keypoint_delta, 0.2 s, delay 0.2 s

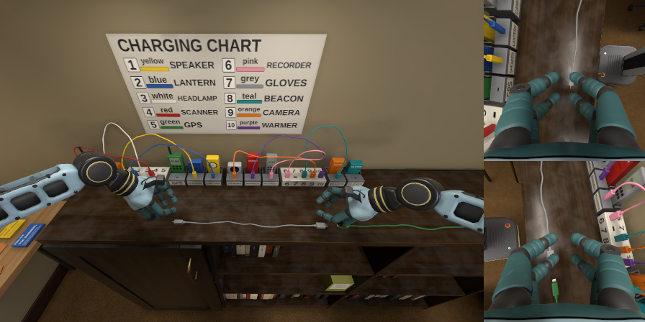R 243 487 318, -56 76 33, 15 -30 94, 18, tips 19 -17 131, 19 17 131, -19 17 131, -19 -17 131. L -219 489 327, 44 89 16, 9 13 -99, 13, tips 19 15 131, 19 -15 131, -19 -14 131, -19 15 131. Base. Head 0 43. Camera 575, 0 68 73, 100 0 0

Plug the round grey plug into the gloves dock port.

R481488527591543431581561444i500500499r500500500 L533501511429521466435527476i500500500m500500500r500499500 B500500500 E500500
